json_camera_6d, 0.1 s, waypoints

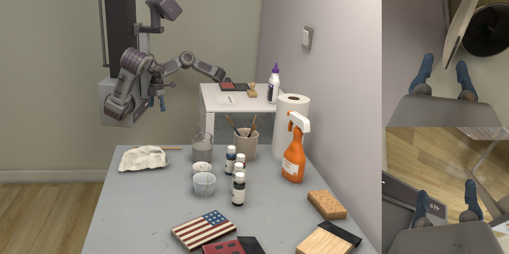R -161 -97 1674, -2 92 40, 70 29 -65, 72. L 253 -107 2144, 29 87 41, -90 10 42, 45. Base. Camera 1381, 2 -92 -40
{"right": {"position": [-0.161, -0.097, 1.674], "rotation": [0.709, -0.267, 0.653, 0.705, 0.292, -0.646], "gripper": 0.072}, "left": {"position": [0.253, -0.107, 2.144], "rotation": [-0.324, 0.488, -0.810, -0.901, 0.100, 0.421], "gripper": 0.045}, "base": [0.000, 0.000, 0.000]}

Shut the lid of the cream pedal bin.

{"right": {"position": [-0.161, -0.098, 1.674], "rotation": [0.711, -0.269, 0.650, 0.703, 0.298, -0.646], "gripper": 0.072}, "left": {"position": [0.248, -0.076, 2.158], "rotation": [-0.331, 0.488, -0.808, -0.901, 0.093, 0.425], "gripper": 0.037}, "base": [0.000, 0.000, 0.000]}
